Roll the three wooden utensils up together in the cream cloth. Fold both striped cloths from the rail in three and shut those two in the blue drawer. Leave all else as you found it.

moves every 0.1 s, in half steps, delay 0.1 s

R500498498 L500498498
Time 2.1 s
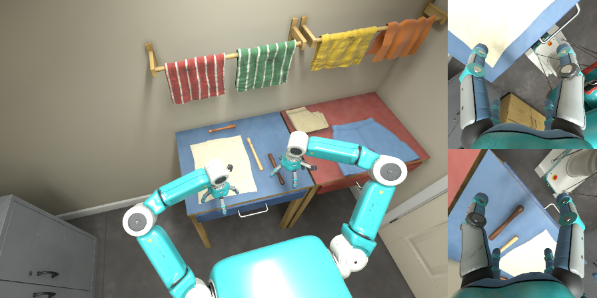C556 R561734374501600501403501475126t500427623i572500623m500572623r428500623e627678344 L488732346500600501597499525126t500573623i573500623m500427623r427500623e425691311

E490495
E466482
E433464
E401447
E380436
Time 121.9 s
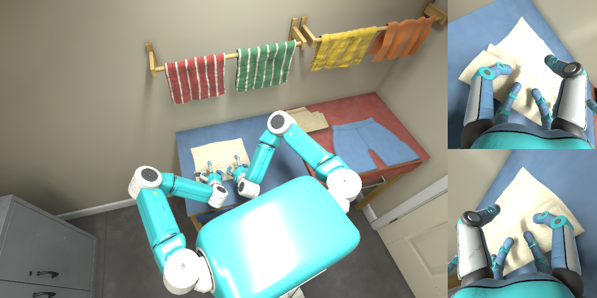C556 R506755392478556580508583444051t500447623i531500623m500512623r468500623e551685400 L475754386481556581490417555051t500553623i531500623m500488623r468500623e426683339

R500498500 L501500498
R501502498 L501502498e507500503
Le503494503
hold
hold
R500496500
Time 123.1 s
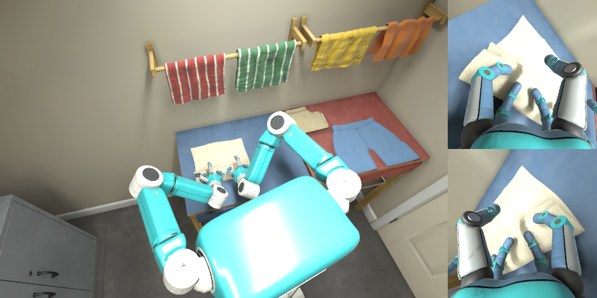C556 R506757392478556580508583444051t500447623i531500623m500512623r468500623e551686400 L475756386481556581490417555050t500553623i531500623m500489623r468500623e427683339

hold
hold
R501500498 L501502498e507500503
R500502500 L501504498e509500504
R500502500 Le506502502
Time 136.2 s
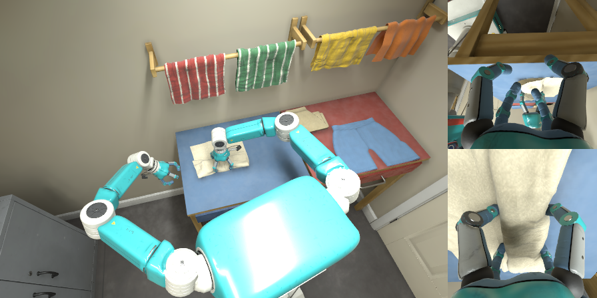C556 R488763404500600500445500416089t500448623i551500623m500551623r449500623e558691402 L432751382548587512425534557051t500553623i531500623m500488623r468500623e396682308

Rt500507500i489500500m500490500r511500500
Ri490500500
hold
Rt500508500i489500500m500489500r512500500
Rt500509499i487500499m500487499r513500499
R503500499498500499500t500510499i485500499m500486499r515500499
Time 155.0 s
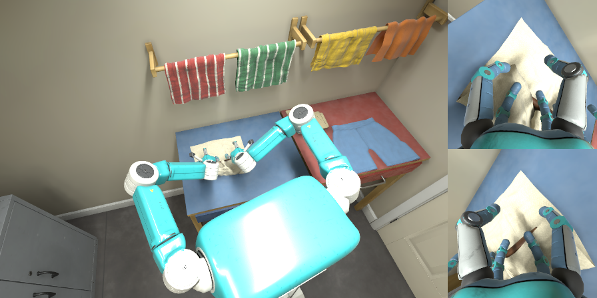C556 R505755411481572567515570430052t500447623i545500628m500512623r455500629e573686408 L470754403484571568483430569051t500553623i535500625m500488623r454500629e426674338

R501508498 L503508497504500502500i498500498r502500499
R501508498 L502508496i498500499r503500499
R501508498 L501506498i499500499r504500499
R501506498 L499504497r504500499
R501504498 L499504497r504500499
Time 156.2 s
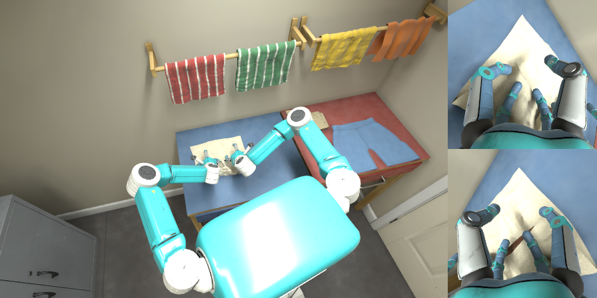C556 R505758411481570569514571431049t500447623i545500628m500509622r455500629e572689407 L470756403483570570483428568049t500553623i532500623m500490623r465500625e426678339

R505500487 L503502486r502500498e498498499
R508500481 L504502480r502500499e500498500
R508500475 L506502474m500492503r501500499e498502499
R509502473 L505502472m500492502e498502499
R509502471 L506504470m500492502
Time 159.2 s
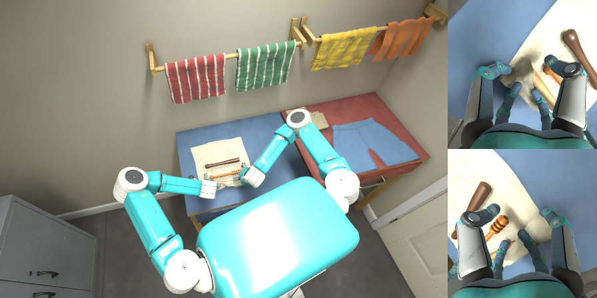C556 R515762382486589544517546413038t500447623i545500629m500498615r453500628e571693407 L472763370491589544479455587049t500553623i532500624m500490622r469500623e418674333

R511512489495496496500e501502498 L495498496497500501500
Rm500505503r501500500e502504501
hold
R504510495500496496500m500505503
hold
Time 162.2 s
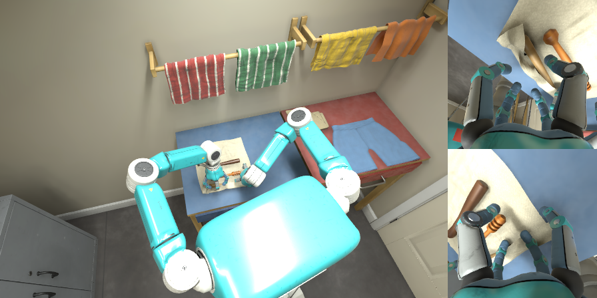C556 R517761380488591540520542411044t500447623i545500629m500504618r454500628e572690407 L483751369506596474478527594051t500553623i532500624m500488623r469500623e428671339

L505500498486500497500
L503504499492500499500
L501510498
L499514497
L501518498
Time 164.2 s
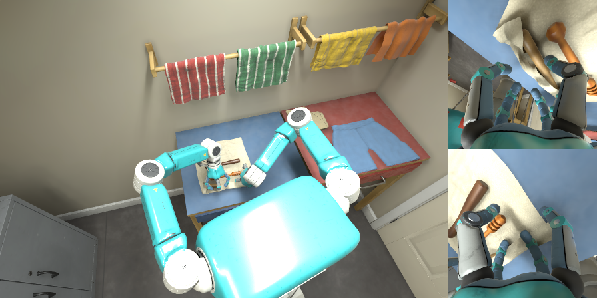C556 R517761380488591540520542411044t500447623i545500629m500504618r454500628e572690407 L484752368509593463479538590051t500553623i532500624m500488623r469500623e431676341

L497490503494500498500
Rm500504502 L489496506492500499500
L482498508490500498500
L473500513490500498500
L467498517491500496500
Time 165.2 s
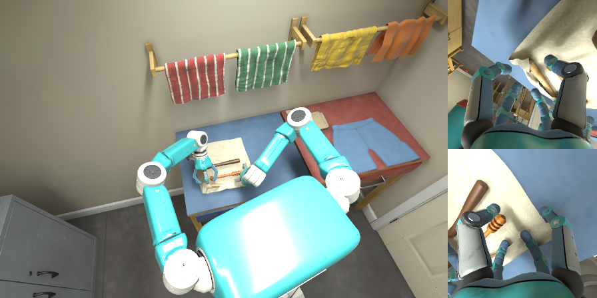C556 R517761380488591540520542411044t500447623i545500629m500505618r454500628e572690407 L470751376513585450481552583051t500553623i532500624m500488623r469500623e432681341

L475498514496500498500
L489498506
L496498500
hold
hold
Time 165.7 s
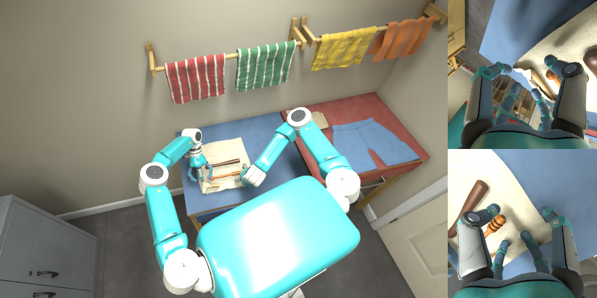C556 R517761380488591540520542411044t500447623i545500629m500505618r454500628e572690407 L465751378514584447481554582051t500553623i532500624m500488623r469500623e433683342

Lt500489500i507500500m500496500r492500501
Lt500487501i510500501r490500501
Lt500488501i510500501m500496500r490500501
Lt500490501i510500501m500495500r490500501
Lt500489500i510500500m500495500r490500500
Lt500489500i510500500r490500500
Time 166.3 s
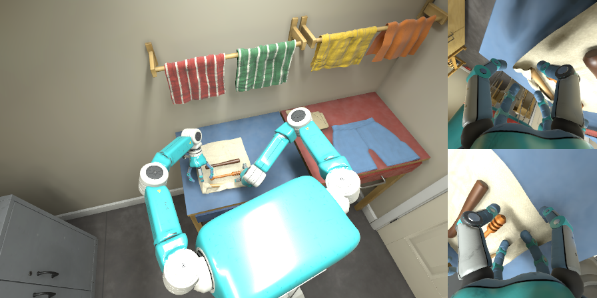C556 R517761380488591540520542411044t500447623i545500629m500505618r454500628e572690407 L465751378513584447481554582041t500538624i542500625m500484623r458500624e433683342

Lt500489499i510500499r490500499
Lt500489499i510500499r490500499
Lt500492499i510500499r490500499
Li510500498r490500498
Li510500498r490500498
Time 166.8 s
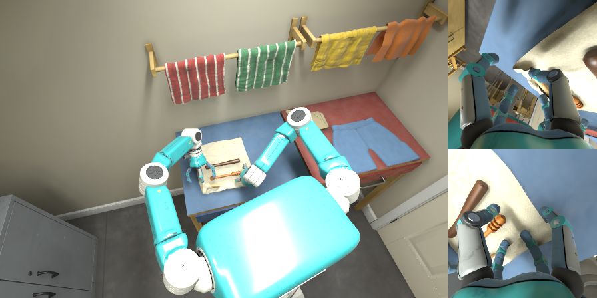C556 R517761380488591540520542411044t500447623i545500629m500505618r454500628e572690407 L465751378513584447481554582028t500522623i557500624m500480623r443500624e433683342

Li510500497r490500497
L503498499i510500497r490500497
L503506499i510500497r490500497
L501514498i510500496r490500496
L501522498i510500496r490500496
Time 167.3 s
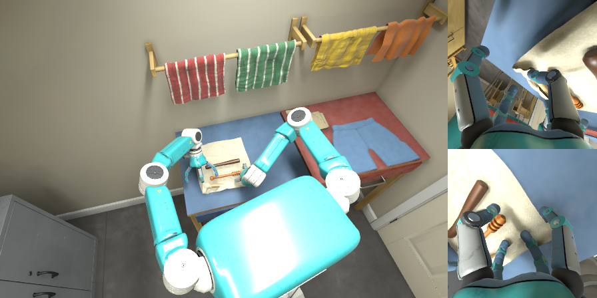C556 R517761380488591540520542411044t500447623i545500629m500505618r454500628e572690407 L465752378514584448481554582026t500520623i571500620m500480623r429500620e433684342

L502528496i510500495r490500495
L503528497i508500496r492500496
L503524497i507500496r494500497
L502514494i505500497r496500498
L501504492i504500498r497500499
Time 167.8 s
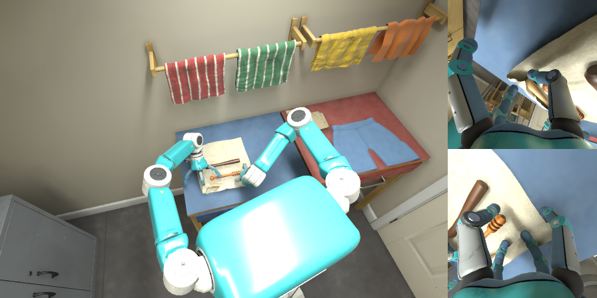C556 R517761380488591540520542411044t500447623i545500629m500505618r454500628e572690407 L465759378514584447481554582026t500520623i584500615m500480623r416500615e434688342

L503500488i503500499r497500499
L504498484r497500499
L505498483i503500499r497500498
L506496481i503500498r497500498
L505496483i504500498r497500498
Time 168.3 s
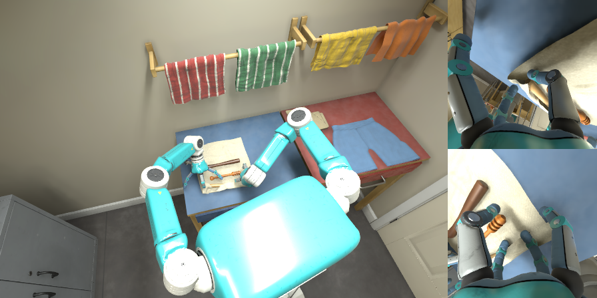C556 R517761380488591540520542411044t500447623i545500629m500505618r454500628e572690407 L466760375513584448481554582026t500520623i590500612m500480623r411500613e432688341

L503498488i504500498
L502498494i503500498r498500499
Li503500497r498500499
Lr498500499
Lr498500499
Lr497500498
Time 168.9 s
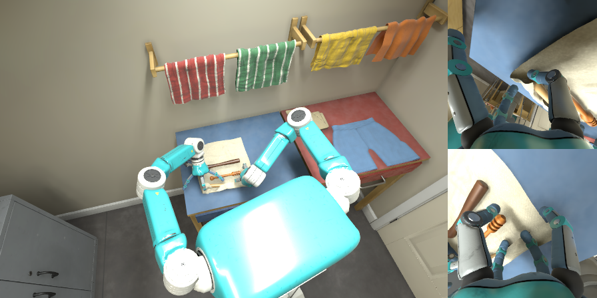C556 R517761380488591540520542411044t500447623i545500629m500505618r454500628e572690407 L467760372514584447481554582026t500520623i595500609m500480623r407500610e430687340

L502494501
L506492502r497500498
hold
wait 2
Lt500493500m500504500
Lt500490498m500509496
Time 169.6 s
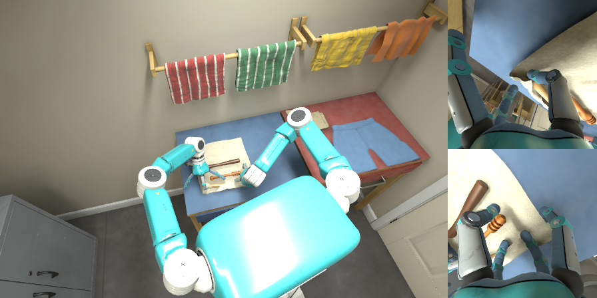C556 R517761380488591540520542411044t500447623i545500629m500505618r454500628e572690407 L467759373513584447481554582026t500520623i595500609m500480623r403500607e430687340

Lt500489497m500509496
Lt500488496m500509496
Lt500489496m500508497
Lt500489496m500507497
Lt500489494m500507496
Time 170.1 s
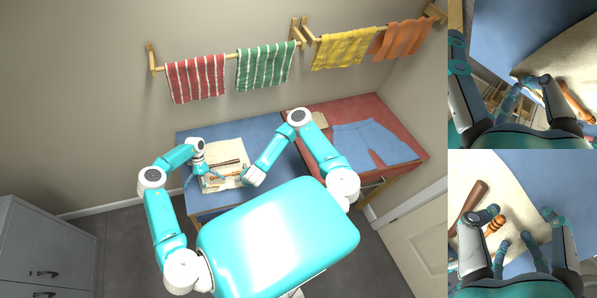C556 R517761380488591540520542411044t500447623i545500629m500505618r454500628e572690407 L467759373513584447481554582000t500504619i595500609m500491619r403500607e430687340

hold
Lm500508496
Lm500508496
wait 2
L499494497
L498490495504500502500
L496486490506500502500
L493484486508500501500
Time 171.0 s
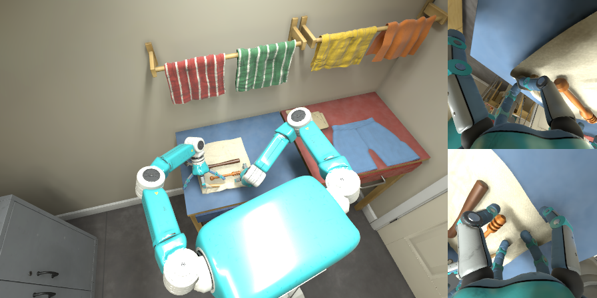C556 R517761380488591540520542411044t500447623i545500629m500505618r454500628e572690407 L467758372513585449481553583000t500503620i595500609m500490619r403500607e429686340

L492482484510500502500
L492480482510500502500
L492480482509500504500
L493482484509500504500e481472488
L494486489e489474491
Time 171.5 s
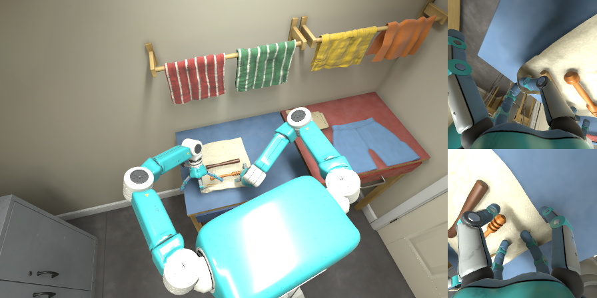C556 R517761380488591540520542411044t500447623i545500629m500505618r454500628e572690407 L464754368511589456480545587000t500503620i595500609m500490619r403500607e422680336

L497488492504500500500e491486494
L500492496e493494495
Le498502499
hold
hold
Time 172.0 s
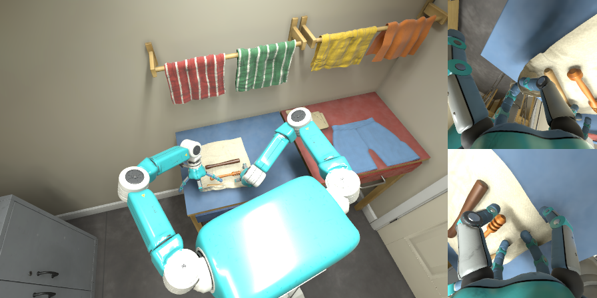C556 R517761380488591540520542411044t500447623i545500629m500505618r454500628e572690407 L464753367511591459480542588000t500503620i595500609m500490619r403500607e420676334

hold
R502492501498500499500t500511500i552500480m500520505r450500481
R501482503494500498500t500514500
R500472506493500497500t500513500
R497466507491500496500t500512500
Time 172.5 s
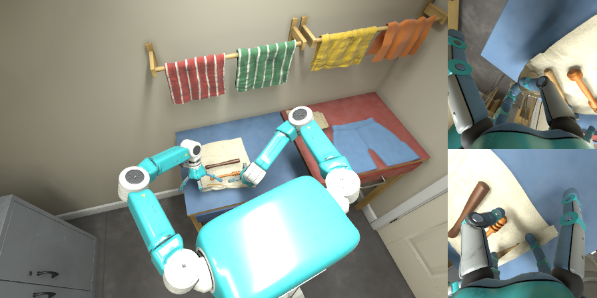C556 R517759380489592538520539410048t500458623i587500616m500519622r412500615e573689408 L464753367511590459480543588000t500503620i595500609m500490619r403500607e420676334

R495468511485500494500t500512500
R492474514481500494500t500512500m500501500
R488480519478500495500t500501499m500496499
R484484519476500495500t500505498i499500501m500486496r501500501
R477486521474500494500t500501500i500500499m500499500r500500499
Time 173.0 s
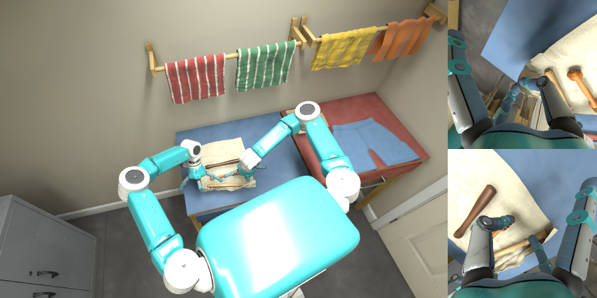C556 R515753384494597523522523405038t500470623i596500609m500522623r404500609e577684409 L464753367511590459480543588000t500503620i595500609m500490619r403500607e420676334

R472488521474500494500t500509498i499500501m500493497r501500501
R469488524474500494500t500500501i501500499m500508502r499500499
R466490525474500494500t500502501r497500497
R463490526474500496500m500507502r498500498
R463492526474500494500r498500498
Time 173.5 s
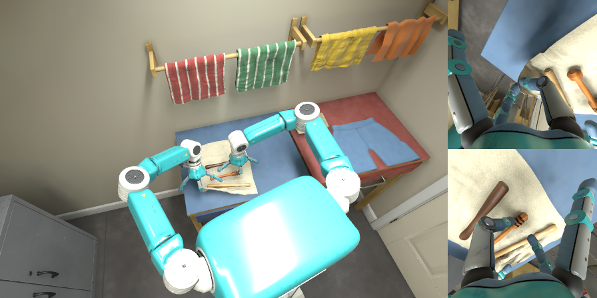C556 R507750391501600499523499403034t500475623i595500610m500522623r405500610e576684409 L464753367511591459480543588000t500503620i595500609m500490619r403500607e420676334

R465492527476500495500
R465494527476500495500
R467496528476500495500
R471498529478500495500
R473502530484500498500
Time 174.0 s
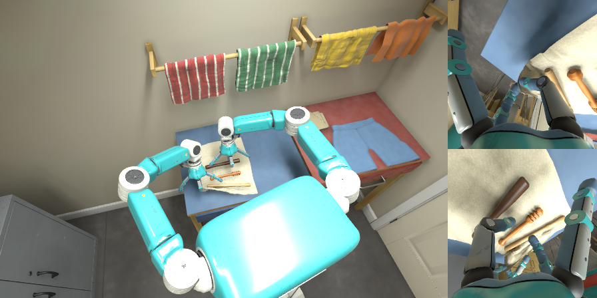C556 R498750398506597476522475406034t500476623i595500610m500524623r406500610e567688406 L464753367511591459480543588000t500503620i595500609m500490619r403500607e420676334

R473506528488500497500
R474508526488500497500
R477510525490500498500
R484508519494500500500
R490506513496500498500
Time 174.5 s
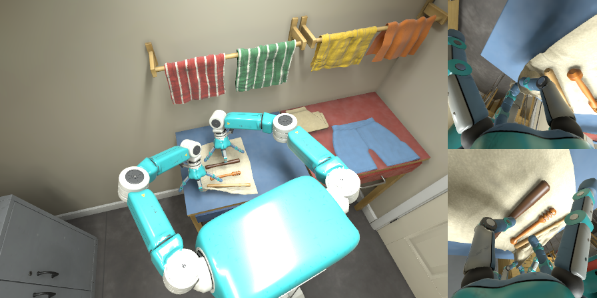C556 R491752405509593465521464409034t500476623i595500610m500524623r406500610e555691401 L464753367511590459480543588000t500503620i595500609m500490619r403500607e420676334

R495500507498500499500
R497498501
hold
hold
R501504498
R501512498
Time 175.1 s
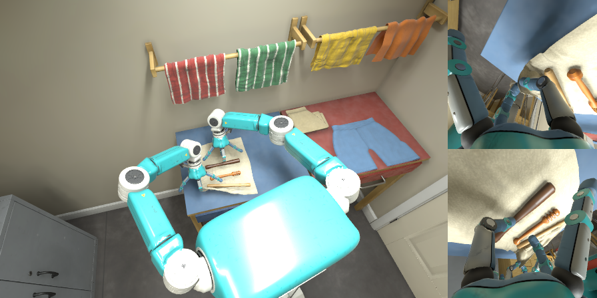C556 R490753407509593464521462410034t500476623i595500610m500524623r406500610e551692399 L464753367511590459480543588000t500503620i595500609m500490619r403500607e420676334

R499522497
R499526497
R500526496
R500522494
R499514493498500499500
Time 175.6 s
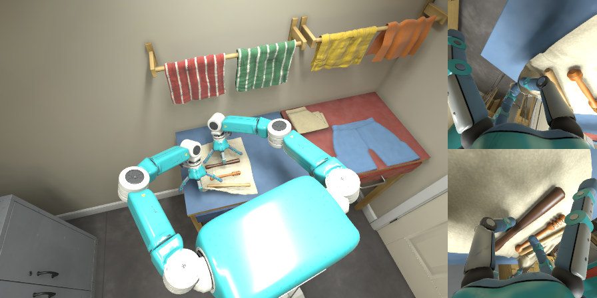C556 R489760406510593464521462410034t500476623i595500610m500524623r406500610e550695397 L464753367511590459480543588000t500503620i595500609m500490619r403500607e420676334

R499504491496500498500
R502498490494500500500
R503496488494500500500
R503498486492500499500
R505498483493500497500
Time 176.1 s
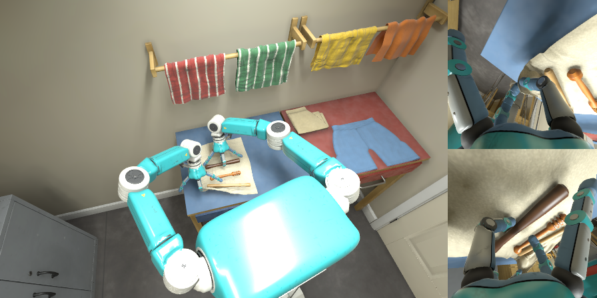C556 R489761404510591459521458412034t500476623i595500610m500524623r406500610e549697396 L464753367511590459480543588000t500503620i595500609m500490619r403500607e420676334

R506496481493500497500
R506496479492500499500
R506496479494500500500
R506496481494500498500
R504496484
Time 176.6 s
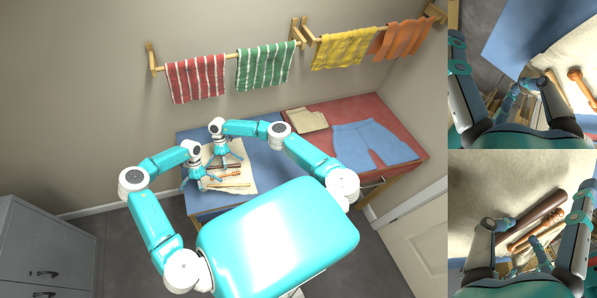C556 R491761399512588453520452415034t500476623i595500610m500524623r406500610e550699397 L464753367511590459480543588000t500503620i595500609m500490619r403500607e420676334

R503498486496500498500
hold
R502498496
hold
hold
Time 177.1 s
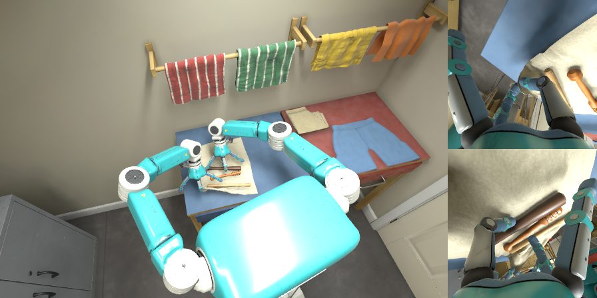C556 R491761397513586451520450416034t500476623i595500610m500524623r406500610e551699397 L464753367511590459480543588000t500503620i595500609m500490619r403500607e420676334

hold
R496496500500504500500
R488496502500508500500
R480496503500512500500
R475496503500516500500
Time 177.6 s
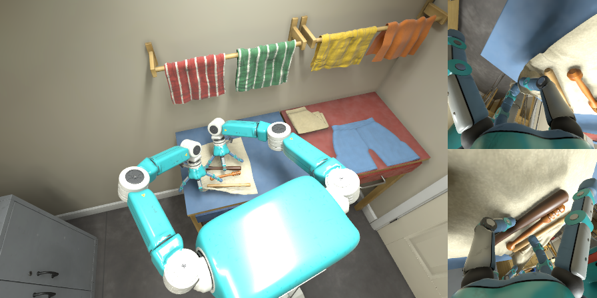C556 R490761397511586451516450415034t500476623i595500610m500524623r406500610e550699396 L464753367511590459480543588000t500503620i595500609m500490619r403500607e420676334

R473496502499520502500
R474496500497522501500
R478496500498522499500
R486496498500522500500
R494498498500514500500
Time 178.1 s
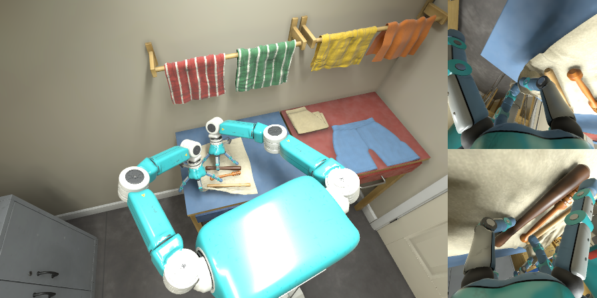C556 R483761398501586448500448414034t500476623i595500610m500524623r406500610e545699394 L464753367511590459480543588000t500503620i595500609m500490619r403500607e420676334

R502498496500506500500
R501498492500502500500
R504496491
R505498487
R506498485
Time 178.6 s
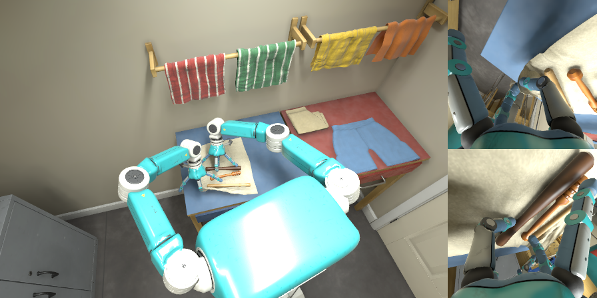C556 R483761396498586448496448414034t500476623i595500610m500524623r406500610e548700395 L464753367511590459480543588000t500503620i595500609m500490619r403500607e420676334

R506498481
R506496479
R507498477
R509498478
R508498481
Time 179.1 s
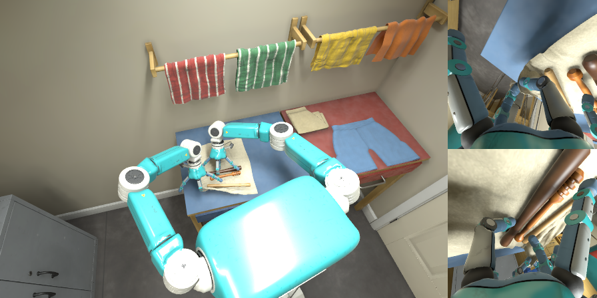C556 R484761391498586448496448414034t500476623i595500610m500524623r406500610e552701398 L464753367511590459480543588000t500503620i595500609m500490619r403500607e420676334

R504498484
hold
hold
hold
R506496500500498500500
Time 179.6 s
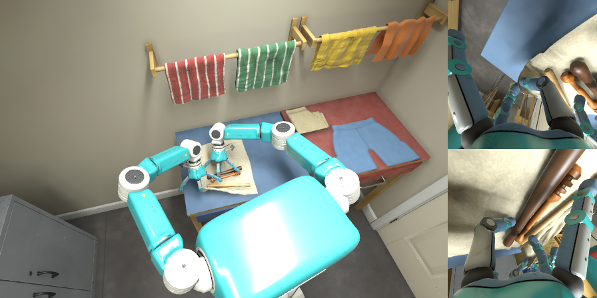C556 R485761389498586448496448414034t500476623i595500610m500524623r406500610e554701399 L464753367511590459480543588000t500503620i595500609m500490619r403500607e420676334

R514496503500494500500
R520496508498490499500
R522498509498488499500
R523498507498486499500
R522496505500484500500
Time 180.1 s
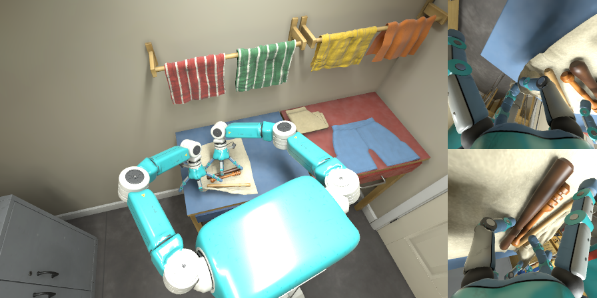C556 R489761391503585447502447415034t500476623i595500610m500524623r406500610e556701399 L464753367511590459480543588000t500503620i595500609m500490619r403500607e420676334

R516496504499486502500
R508496501499490502500
R505498493500494500500
R505498489
R505496487
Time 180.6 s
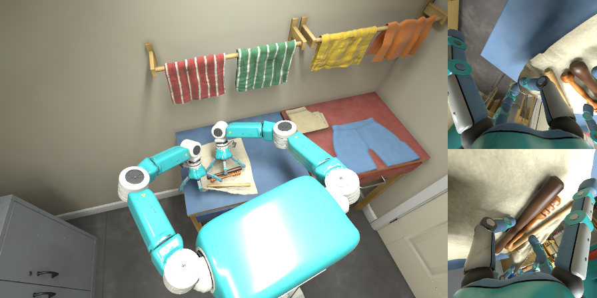C556 R492761391508585448511447416034t500476623i595500610m500524623r406500610e556701400 L464753367511590459480543588000t500503620i595500609m500490619r403500607e420676334

R505496487
R503498486
R502498490
hold
hold
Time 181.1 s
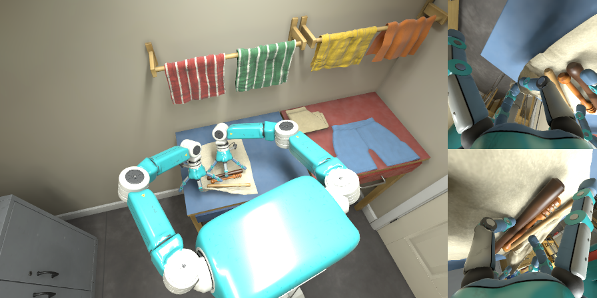C556 R493761388508585448511447416034t500476623i595500610m500524623r406500610e558701400 L464753367511590459480543588000t500503620i595500609m500490619r403500607e420676334

R501498498
hold
hold
hold
R500488500502498501500
R500480504504496500500
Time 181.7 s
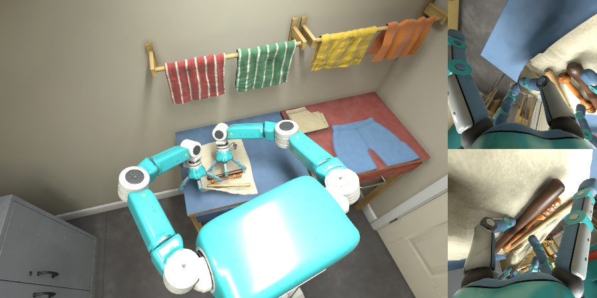C556 R493761388507585448511447416034t500476623i595500610m500524623r406500610e558701400 L464753367511590459480543588000t500503620i595500609m500490619r403500607e420676334

R503470508508492501500
R505466509510490502500
R508466507514488503500
R515472506516488502500
R533478505522494505500
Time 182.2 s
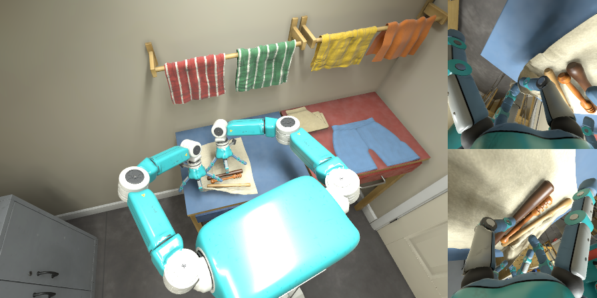C556 R494754391510589455518454413034t500476623i595500610m500524623r406500610e559695402 L464753367511590459480543588000t500503620i595500609m500490619r403500607e420676334

R550482503527498507500
R566486503529500508500
R571488501530500506500
R562492495530500506500
R548494489530500506500
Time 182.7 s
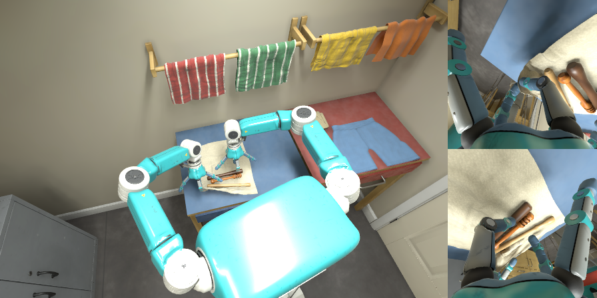C556 R507750392506597478522478405034t500476623i595500610m500524623r406500610e576688408 L464753367511590459480543588000t500503620i595500609m500490619r403500607e420676334

R529496482531500508500
R515498474531500508500
R510502465530500506500
R511502461530500506500
R512504460530500506500
